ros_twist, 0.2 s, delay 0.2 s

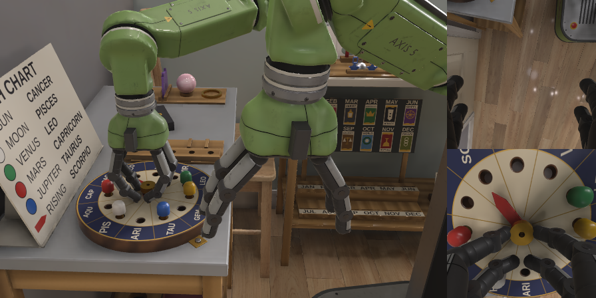R 610 50 46, 0 0 -100, -97 22 0, 20, tips 18 -17 147, 18 19 147, -18 10 143, -18 -10 144. L 453 312 172, 5 -6 -100, -100 2 -6, 126, tips 18 74 147, 18 -74 147, -18 -74 147, -18 74 147. Camera 563 709 474, -12 -87 -47, -99 13 0

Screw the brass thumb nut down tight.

right_twist: {linear: {x: 0.023, y: -0.029, z: 0.000}, angular: {x: 0.03, y: 0.00, z: -2.17}}
right_gripper: {position: 0.006}
right_thumb: {thumb_x: 0.000, thumb_y: -0.011, thumb_z: 0.001}
right_index: {index_x: 0.000, index_y: 0.015, index_z: 0.005}
right_middle: {middle_x: 0.000, middle_y: 0.009, middle_z: -0.001}
right_ring: {ring_x: 0.000, ring_y: -0.015, ring_z: 0.002}
left_twist: {linear: {x: 0.000, y: 0.000, z: 0.000}, angular: {x: 0.00, y: 0.00, z: 0.00}}
left_gripper: {position: 0.126}
left_thumb: {thumb_x: 0.000, thumb_y: 0.000, thumb_z: 0.000}
left_index: {index_x: 0.000, index_y: 0.000, index_z: 0.000}
left_middle: {middle_x: 0.000, middle_y: 0.000, middle_z: 0.000}
left_ring: {ring_x: 0.000, ring_y: 0.000, ring_z: 0.000}
